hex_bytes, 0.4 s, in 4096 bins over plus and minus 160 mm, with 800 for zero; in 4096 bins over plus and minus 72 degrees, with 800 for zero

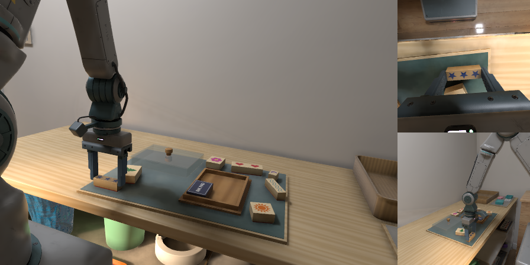R -207 304 637, 0 100 0, -95 0 32, 70. Base. Camera 341, 2 26 97, 100 -7 0

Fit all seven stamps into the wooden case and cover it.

7C379274A801804838746800800800
